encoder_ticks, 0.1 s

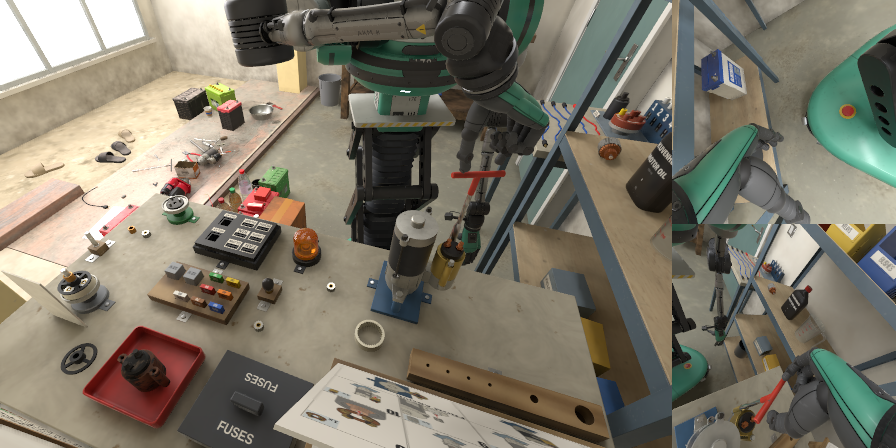R joints 98 28 -83 79 123 -77 -54, 472 2 1189, 1 1 -100, -25 97 1, 30, tips 15 15 124, 15 77 125, 6 44 74, -10 40 66, -22 39 59. L joints -20 22 -22 50 23 -16 7, 52 312 489, -48 2 -88, -88 1 48, 96, tips 15 12 123, 21 -106 124, 4 -106 125, -13 -107 122, -28 -104 102. Torso joints 363. Base. Camera 863 -255 1447, -71 6 -70, 7 100 1
3163,2369,1102,2950,3449,1173,1437,30,15,15,124,15,77,125,6,44,74,-10,40,66,-22,39,59,1819,2296,1801,2623,2308,1869,2125,96,15,12,123,21,-106,124,4,-106,125,-13,-107,122,-28,-104,102,363,0,0,2048

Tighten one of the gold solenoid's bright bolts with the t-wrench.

3152,2331,1116,2892,3464,1104,1344,37,15,11,124,15,82,125,6,44,74,-10,40,66,-21,39,60,1819,2296,1801,2622,2308,1869,2125,96,15,12,123,21,-106,124,4,-106,125,-13,-107,122,-28,-104,102,363,0,0,2048
